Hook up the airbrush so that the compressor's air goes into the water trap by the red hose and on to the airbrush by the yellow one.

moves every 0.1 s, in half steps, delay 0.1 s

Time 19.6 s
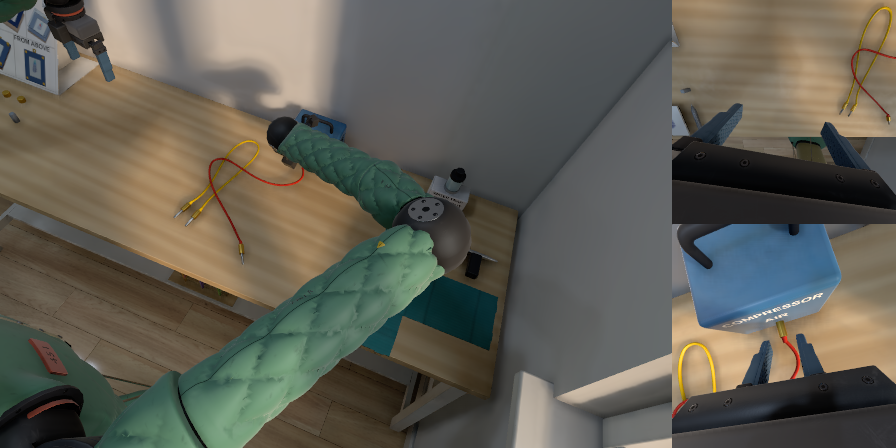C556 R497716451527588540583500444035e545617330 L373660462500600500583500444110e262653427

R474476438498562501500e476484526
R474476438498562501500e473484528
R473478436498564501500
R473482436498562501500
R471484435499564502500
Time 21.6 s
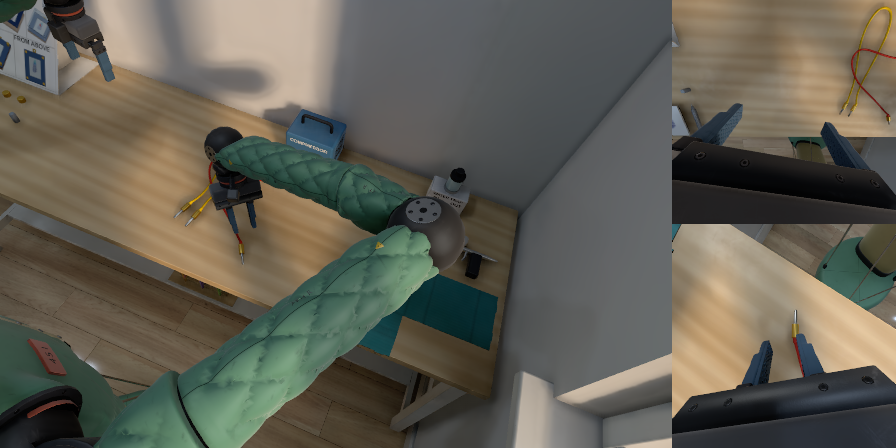C556 R464716390514592463406501467035e546623330 L373660463500600500583500444110e262653427

R489500482499518502500
R495500490500508500500
hold
hold
hold
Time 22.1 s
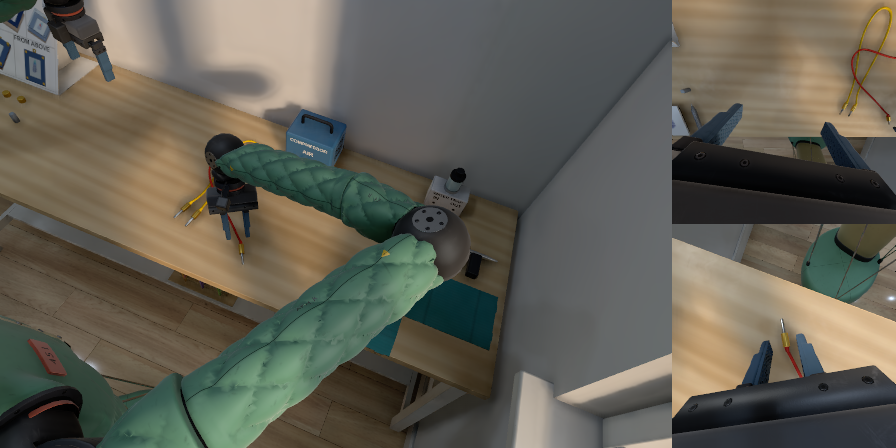C556 R462716387509592462403500478035e547624329 L373661463500600500583500444110e262653427

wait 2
R501516498502502501500
R502536499506504502500
R502552499506504502500
R502556501506504502500e497536510
R500552500e497530510
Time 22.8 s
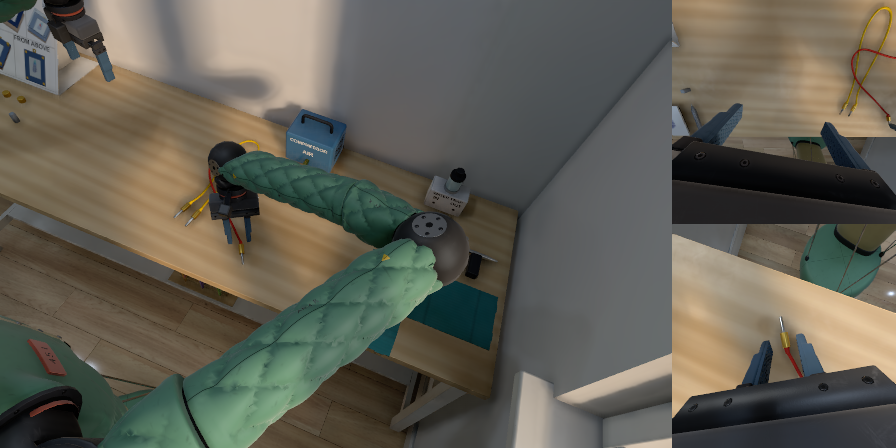C556 R462727387507593465402500481035e548630329 L373660463500600500583500444110e262653427

R501536498
R501522496
R501508498502500501500
R501502498
hold
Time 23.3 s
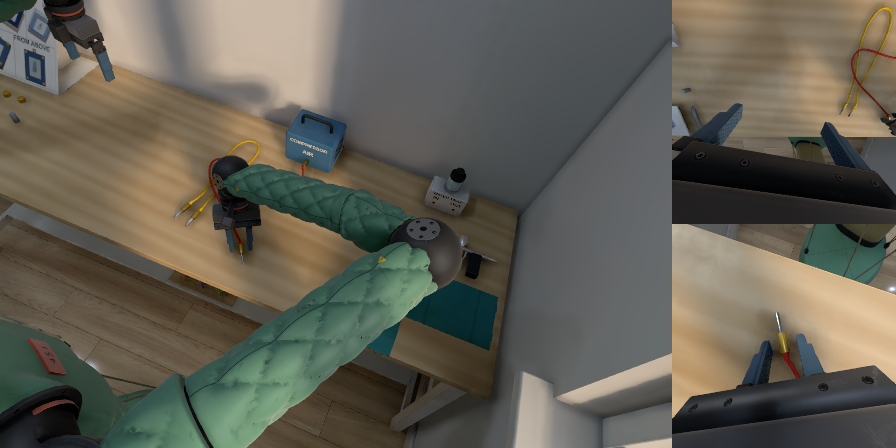C556 R462733387506594466402500481035e548633330 L373661463500600500583500444110e262653427

hold
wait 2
R499496498500500500465
hold
R501498498
hold
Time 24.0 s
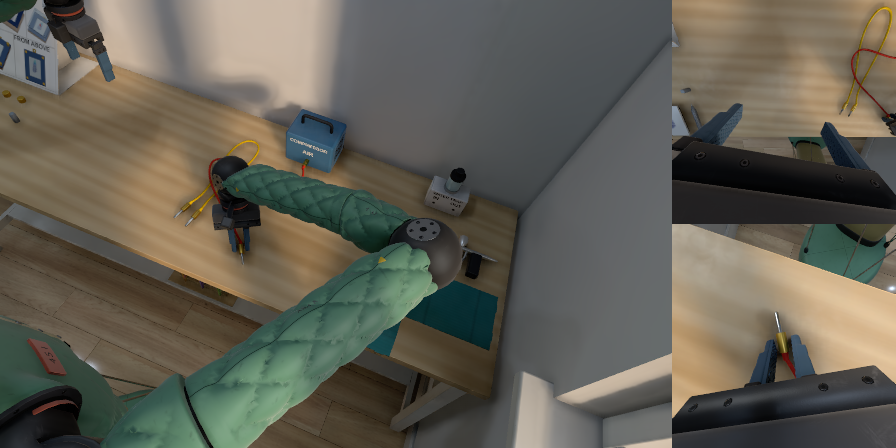C556 R462733387507594466402500481013e548633330 L373661463500600500583500444110e262653427

hold
hold
R500486500
R501466502500498500500
R513440506500488500500
R534416506498470499500
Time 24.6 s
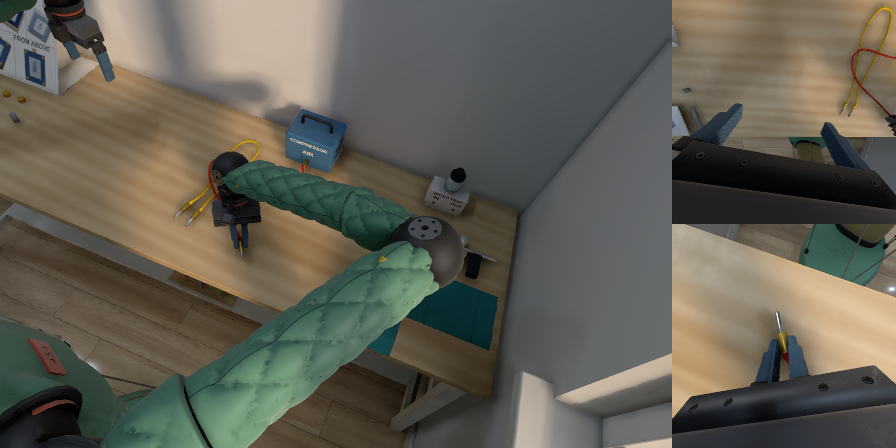C556 R464724389509594466403500475012e548629329 L373661463500600500583500444110e262653427

R553402505498454499500
R565396505499446498500e508432473
R574410505497442497500
R583420508497438497500
R591440508497438497500
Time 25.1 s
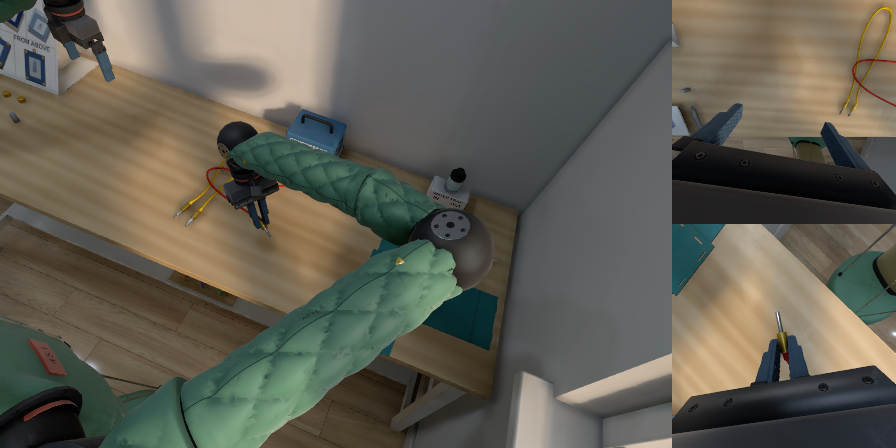C556 R483701391527593473429500429012e552613319 L373660463500600500583500444110e262653427

R600460509497440495500
R607476511497438495500e525484451
R609488511499438496500e526490447
R611494512499436496500e530498440
R609498511499438496500e531506436
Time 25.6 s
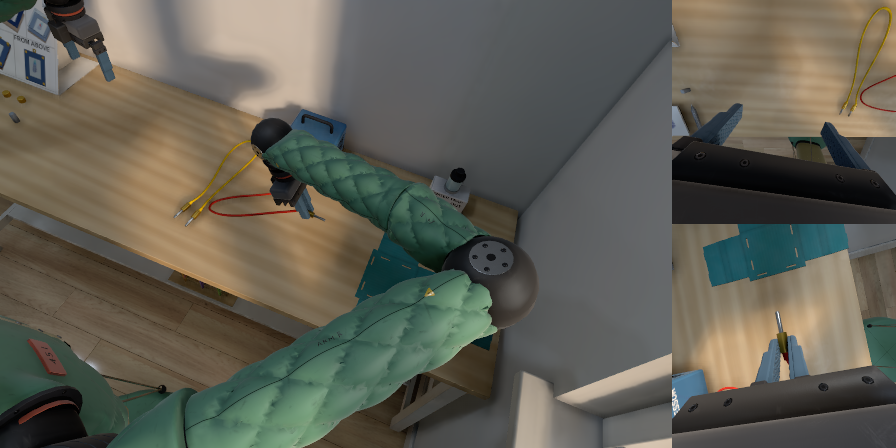C556 R509697394540591489474500403012e560608303 L373660463500600500583500444110e262653427

R611498514501438496500e531508432
R611498514501438496500e529510429
R611496514501438496500e528512427
R609496513501438496500e525516428
R609498513503436497500e524520426
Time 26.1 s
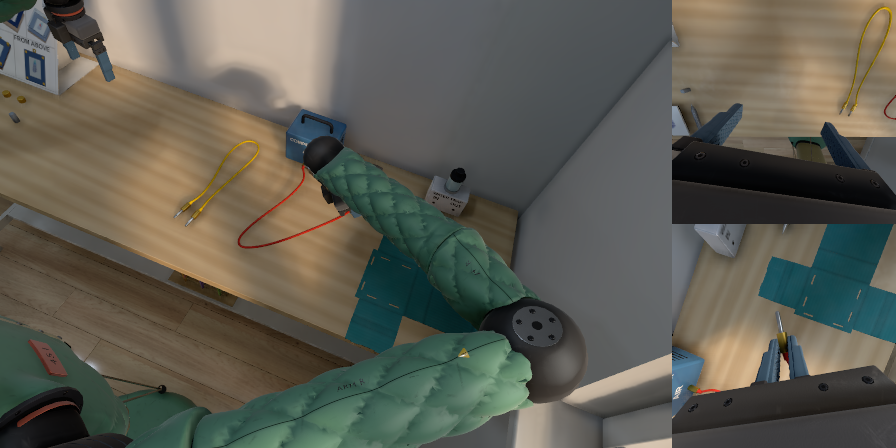C556 R542697398541590516536500407012e568610281 L373660463500600500583500444110e262653427

R606500515503438497500
R606510517503440497500
R600524521503442497500
R591540525502446499500
R584554527504452499500
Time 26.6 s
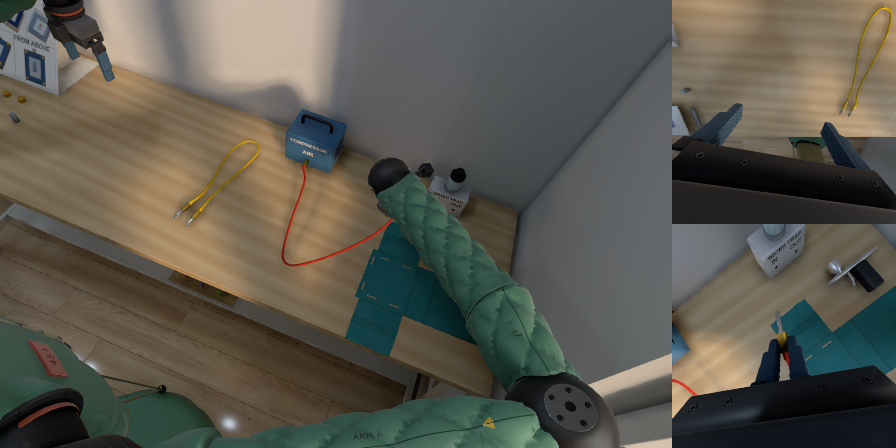C556 R568703404529589536578499438012e572617264 L373660463500600500583500444110e262653427

R573564528504460499500e505540512
R564570529504464499500
R554568530502470499500
R547572531502476499500
R533558529502484501500
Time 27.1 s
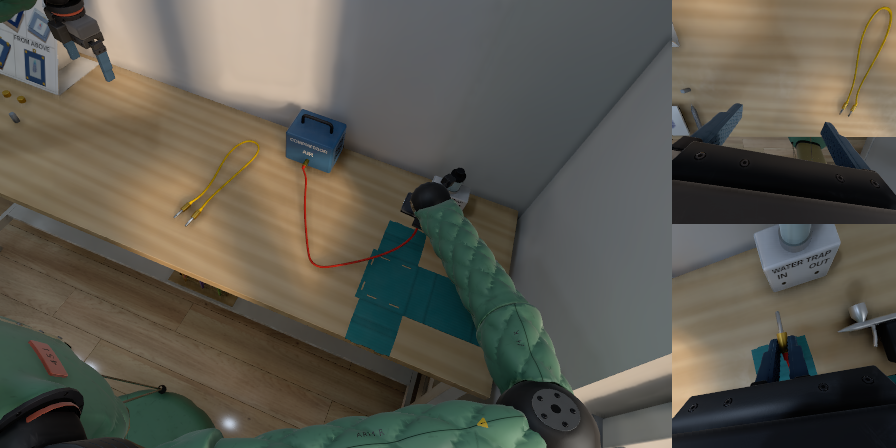C556 R584722412519587545592500462012e573628268 L373661463500600500583500444110e262653426

R519546527502492501500
R509530519
R503518509
R501506504
hold
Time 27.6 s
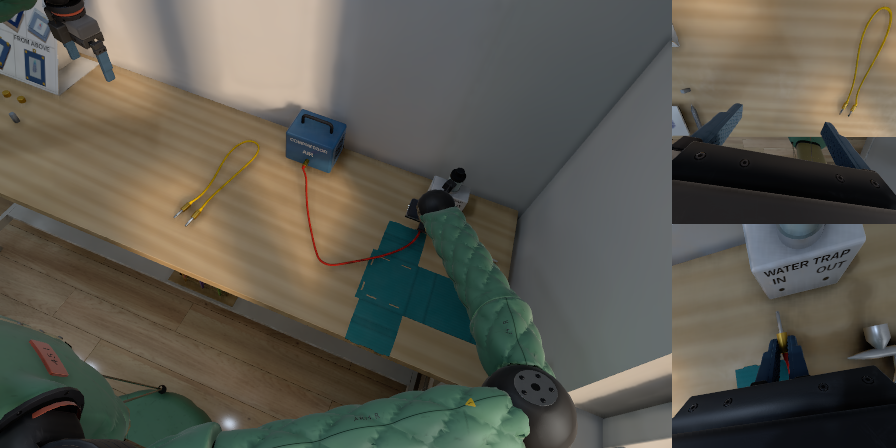C556 R586728416518587546593500464012e573632273 L373660463500600500583500444110e262653426

hold
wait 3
R507496498
R513498500
R515498500e496502522
R515498500e496502522
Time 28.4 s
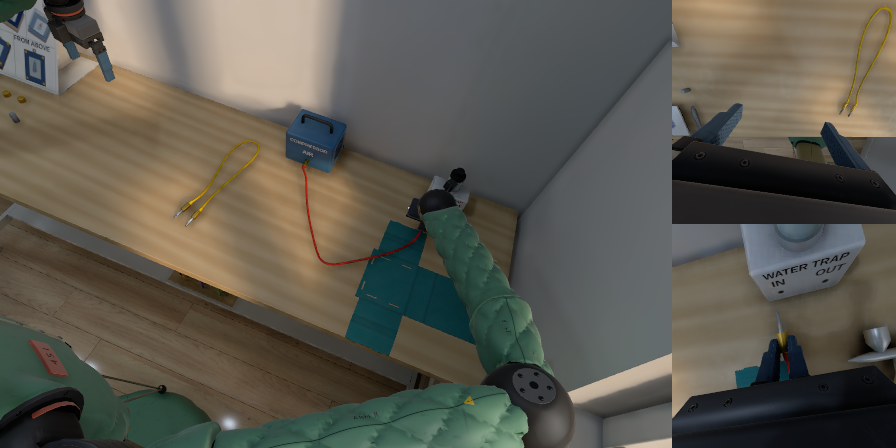C556 R588729417518587546593500464012e573632274 L373660463500600500583500444110e262653426

R514496502
R512500503
R508498507
R505498510
R505496512
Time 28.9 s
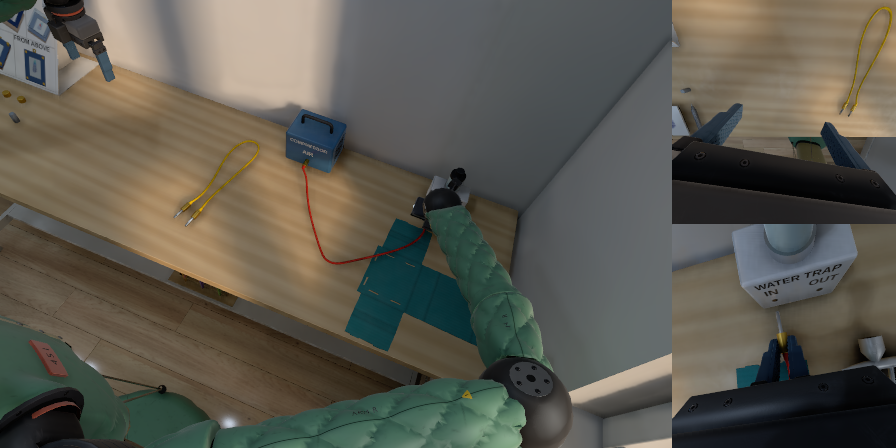C556 R591729419518587546593500464012e572632276 L373660463500600500583500444110e262653426

R505496512
R505496512
R507498512
R507498512
R503496509
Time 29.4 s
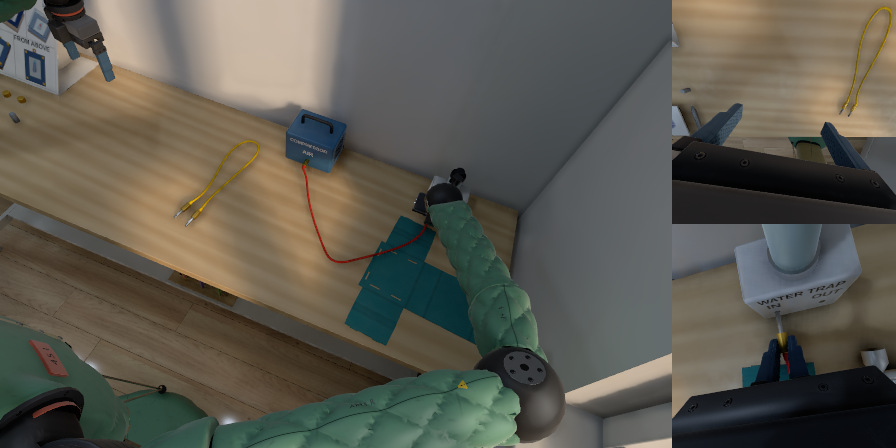C556 R592729423518587546593500464012e571633280 L373660463500600500583500444110e262653426

R503496505
hold
hold
R503496503
R505496510
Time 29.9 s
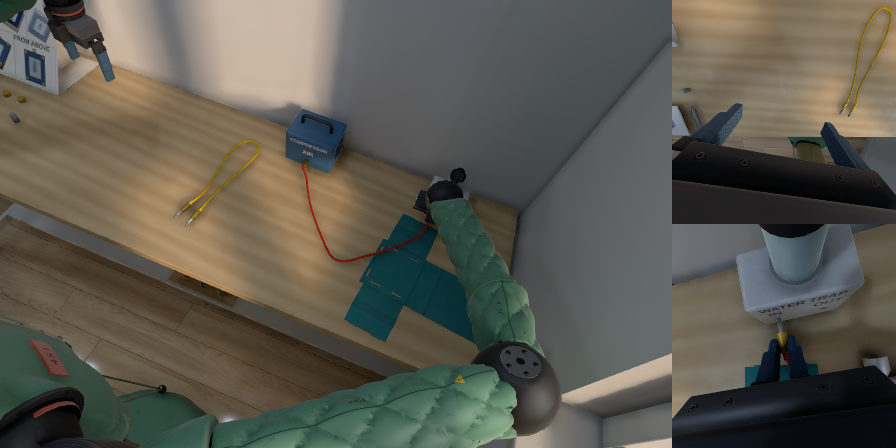C556 R593729424518587545593500464012e571634281 L373660463500600500583500444110e262653426

R506498514
R508498517
R508498515
R509498519
R510498522
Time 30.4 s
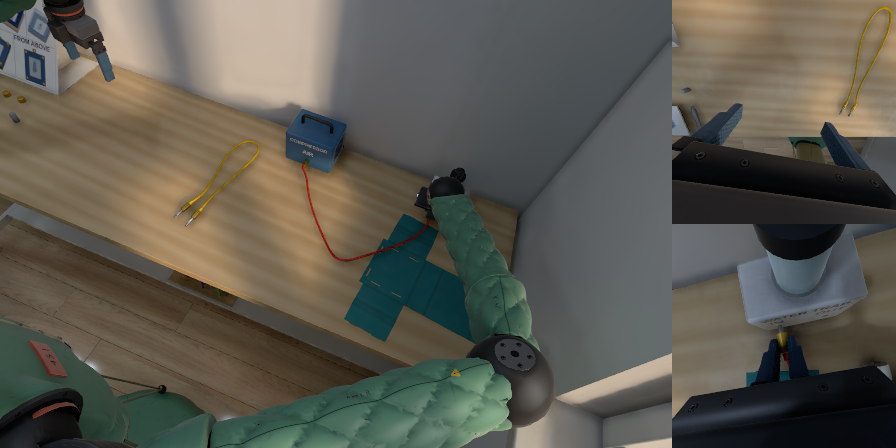C556 R594729427517588545593500464012e570635285 L373660462500600500583500444110e262653427

R510498522
hold
R505498510
hold
hold
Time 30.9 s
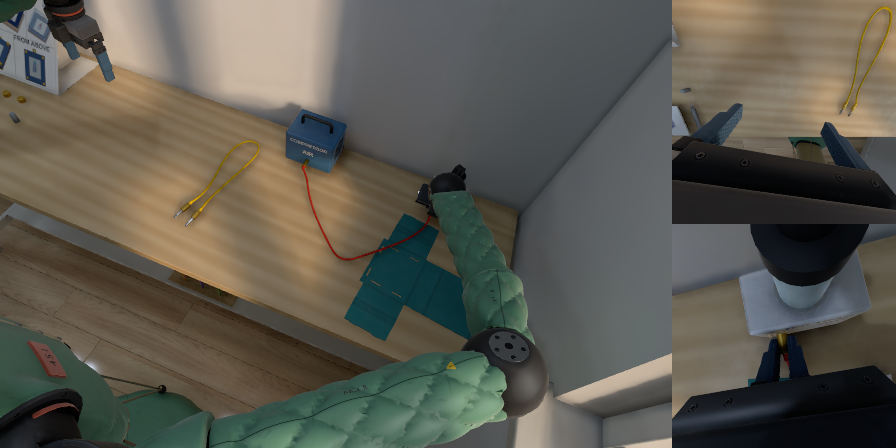C556 R595729429517588544593500464012e570635287 L373660462500600500583500444110e262653427

R502498501
R500498494
R498498493
hold
hold
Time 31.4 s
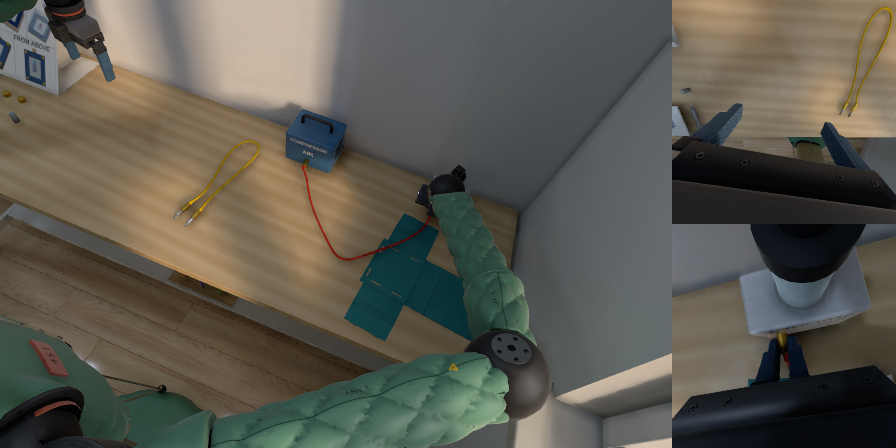C556 R595729429518587546593500463012e570635285 L373661463500600500583500444110e262653426

R497498495500498500518
hold
hold
hold
hold
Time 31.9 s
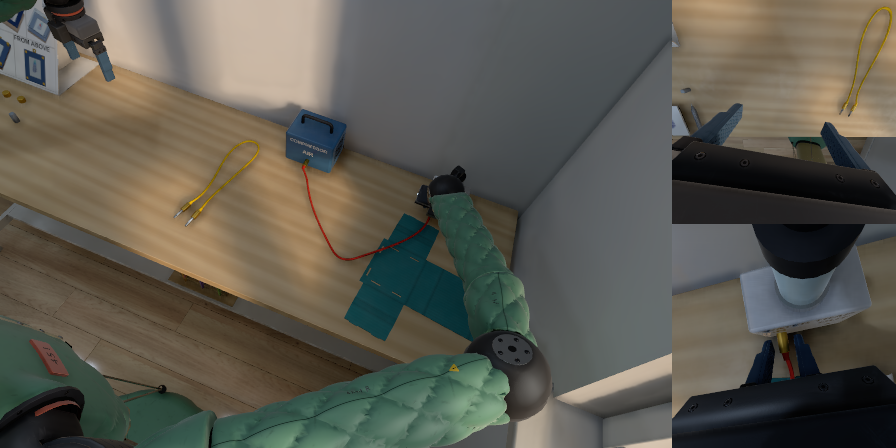C556 R594729428518587546593500464030e570635285 L373660463500600500583500444110e262653426

hold
R498486493
R496466486
R477450481497512503500e497470503
R445444475490532505500
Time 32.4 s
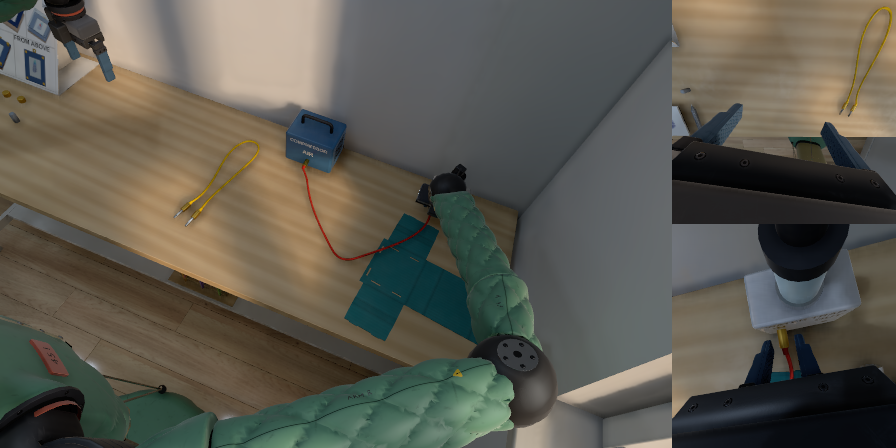C556 R591722426519588543591501458030e571631282 L373660462500600500583500444110e262653426

R413450478485550508500
R389464480481566513500
R376476482480574517500
R370476482482578520500
R370478482486578521500e468476574
